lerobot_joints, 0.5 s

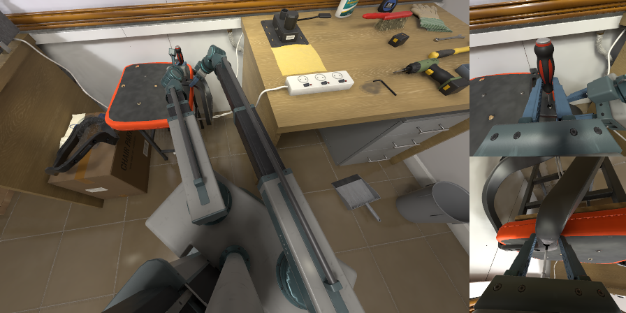R joints -55 233 238 36 -66 -64, 507 692 592, -21 64 -74, -94 -35 -4, 47. L joints 57 44 45 40 -25 137, 491 724 691, 73 60 -33, 64 -77 0, 20. Torso joints 281. Camera 12 39 1211, 36 27 -89, 59 -81 0
{"right_j1.pos": -54.5, "right_j2.pos": 233.0, "right_j3.pos": 238.1, "right_j4.pos": 35.9, "right_j5.pos": -66.4, "right_j6.pos": -64.5, "right_grip.pos": 59, "left_j1.pos": 56.8, "left_j2.pos": 44.4, "left_j3.pos": 44.7, "left_j4.pos": 40.3, "left_j5.pos": -25.4, "left_j6.pos": 136.8, "left_grip.pos": 25, "t1.pos": 280.5}

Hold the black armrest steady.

{"right_j1.pos": -54.5, "right_j2.pos": 232.4, "right_j3.pos": 237.5, "right_j4.pos": 35.7, "right_j5.pos": -65.8, "right_j6.pos": -63.5, "right_grip.pos": 47, "left_j1.pos": 52.5, "left_j2.pos": 41.9, "left_j3.pos": 42.1, "left_j4.pos": 10.0, "left_j5.pos": -19.4, "left_j6.pos": 169.4, "left_grip.pos": 0, "t1.pos": 280.5}
